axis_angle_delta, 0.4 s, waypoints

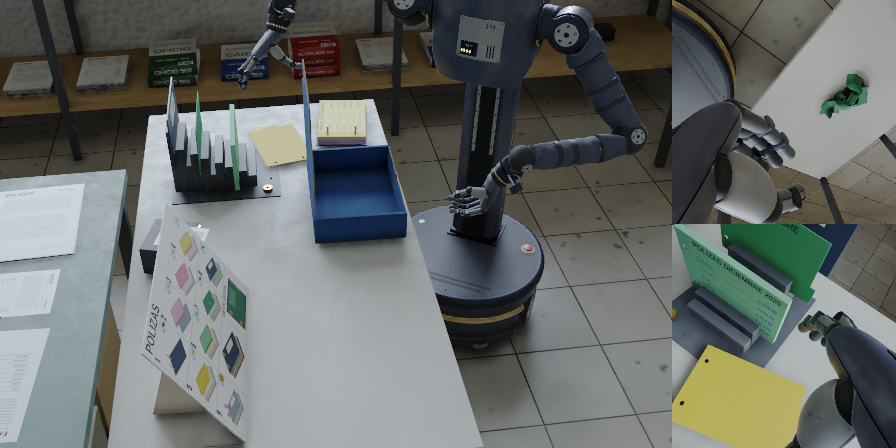R 378 -504 992, 10 36 -93, 68 -70 -20, 96, tips 15 -37 106, 22 130 107, 4 131 108, -13 131 105, -31 125 83. L 389 42 737, 33 -92 -21, 7 -20 98, 24, tips 15 -28 124, 21 -66 125, 4 -66 125, -12 -67 122, -28 -69 109. Base. Camera 2092 494 2046, -71 -34 -62, -42 91 -2

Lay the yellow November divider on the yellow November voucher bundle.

right position: -0.5 1.0 -2.4; rotation: -0.25 -0.11 0.96 25.6; thumb: 0.0 0.0 0.0; middle: 0.0 0.0 0.0; ring: 0.0 0.0 -0.1; little: 0.0 0.0 0.0
left position: 0.0 0.0 0.0; gripper: 2.4; thumb: 0.0 0.0 0.0; index: 0.0 0.0 0.0; middle: 0.0 0.0 0.0; ring: 0.0 0.0 0.0; little: 0.0 0.0 0.0
base: 0.0 0.0 0.0
